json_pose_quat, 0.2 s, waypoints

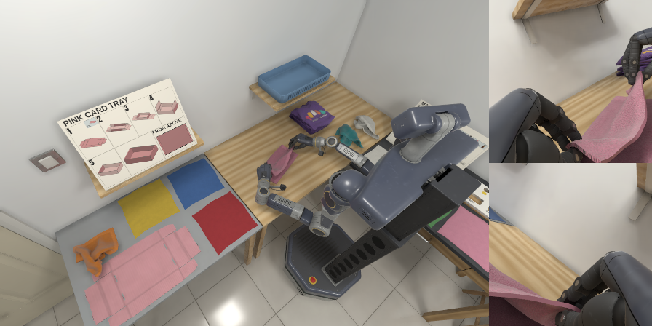R 548 -37 66, 39 43 -82, 72 41 56, 0, tips 16 39 126, 23 53 126, 4 53 126, -12 47 121, -28 49 109. L 488 175 63, 31 -57 -77, -76 34 -56, 1, tips 14 -42 122, 21 -58 125, 4 -58 125, -13 -54 122, -27 -56 109. Base. Camera -60 753 1225, 47 -34 -81, -56 -83 2
{"right": {"position": [0.548, -0.037, 0.066], "rotation": [0.071, 0.455, 0.837, 0.296], "gripper": 0.000, "thumb": [0.016, 0.039, 0.126], "index": [0.023, 0.053, 0.126], "middle": [0.004, 0.053, 0.126], "ring": [-0.012, 0.047, 0.121], "little": [-0.028, 0.049, 0.109]}, "left": {"position": [0.488, 0.175, 0.063], "rotation": [0.005, 0.461, -0.819, 0.343], "gripper": 0.001, "thumb": [0.014, -0.042, 0.122], "index": [0.021, -0.058, 0.125], "middle": [0.004, -0.058, 0.125], "ring": [-0.013, -0.054, 0.122], "little": [-0.027, -0.056, 0.109]}, "base": [0.000, 0.000, 0.000]}

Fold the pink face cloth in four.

{"right": {"position": [0.539, -0.040, 0.056], "rotation": [0.072, 0.453, 0.837, 0.297], "thumb": [0.017, 0.061, 0.117], "index": [0.020, 0.039, 0.121], "middle": [0.005, 0.046, 0.123], "ring": [-0.012, 0.047, 0.122], "little": [-0.027, 0.048, 0.109]}, "left": {"position": [0.479, 0.172, 0.055], "rotation": [-0.027, 0.437, -0.830, 0.346], "gripper": 0.000, "thumb": [0.017, -0.053, 0.118], "index": [0.021, -0.050, 0.122], "middle": [0.004, -0.056, 0.123], "ring": [-0.013, -0.055, 0.122]}}
